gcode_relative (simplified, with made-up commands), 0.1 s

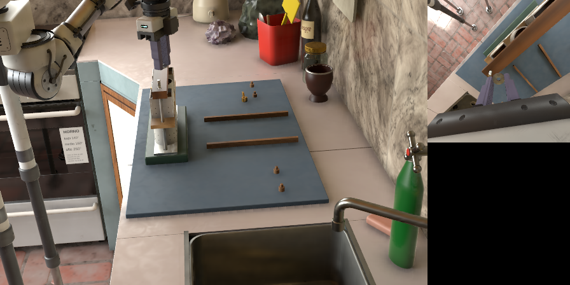R 569 -78 271, 1 0 -100, 51 86 1, 24. Base. Camera 641 -1421 767, 3 88 -48, 100 -6 -6

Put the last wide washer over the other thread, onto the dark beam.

G91 G1 X-1.5 Y-2.9 Z-6.2 A0.0 B0.0 C0.0 S16.9
